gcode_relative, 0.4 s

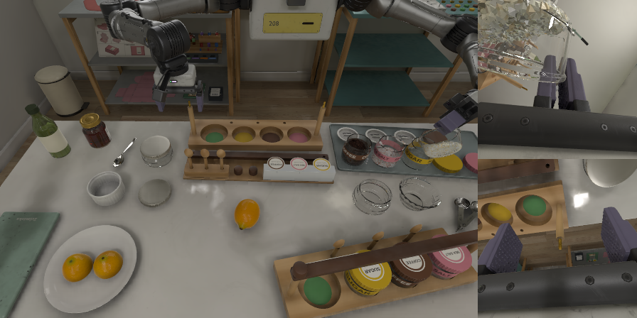R 518 -344 193, 0 0 -100, 0 -100 0, 94. L 577 347 168, 52 -82 -23, 40 -1 92, 8. Base. Camera 1133 -179 646, -68 -1 -74, -1 100 -1

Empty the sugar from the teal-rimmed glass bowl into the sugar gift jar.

T2 G91 G1 X-4.3 Y0.0 Z-0.6 A-0.2 B-2.9 C0.0 S0.1
